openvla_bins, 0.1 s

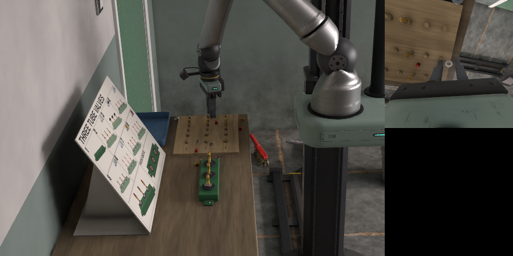R 65 -54 2173, 6 91 42, -23 -40 89, 29. Base. Camera 893, -6 -90 -42

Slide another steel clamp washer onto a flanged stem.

128 128 128 128 128 128 0 128 128 128
